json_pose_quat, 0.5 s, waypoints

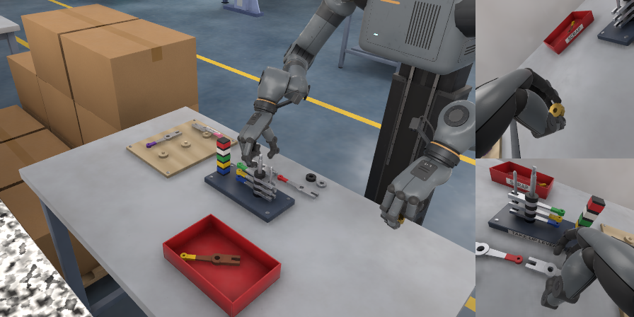R 509 -101 18, -6 32 -95, 100 -3 -7, 28, tips 18 16 108, 27 76 109, 6 43 74, -13 40 66. L 475 279 76, 1 0 -100, -100 4 -1, 21, tips 17 -26 123, 25 -64 124, 6 -63 124, -14 -42 56. Base. Camera 1130 561 619, -53 -65 -55, -78 62 2
{"right": {"position": [0.509, -0.101, 0.018], "rotation": [0.136, -0.711, -0.684, -0.091], "gripper": 0.028, "thumb": [0.018, 0.016, 0.108], "index": [0.027, 0.076, 0.109], "middle": [0.006, 0.043, 0.074], "ring": [-0.013, 0.040, 0.066]}, "left": {"position": [0.475, 0.279, 0.076], "rotation": [0.001, -0.692, 0.722, -0.004], "gripper": 0.021, "thumb": [0.017, -0.026, 0.123], "index": [0.025, -0.064, 0.124], "middle": [0.006, -0.063, 0.124], "ring": [-0.014, -0.042, 0.056]}, "base": [0.000, 0.000, 0.000]}

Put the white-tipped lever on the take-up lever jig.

{"right": {"position": [0.509, -0.099, 0.005], "rotation": [0.133, -0.731, -0.661, -0.099], "gripper": 0.020, "thumb": [0.018, 0.021, 0.108], "index": [0.027, 0.071, 0.109], "middle": [0.006, 0.044, 0.074]}, "left": {"gripper": 0.006, "thumb": [0.019, -0.042, 0.119], "index": [0.025, -0.056, 0.122], "middle": [0.005, -0.056, 0.121], "ring": [-0.013, -0.042, 0.056]}}
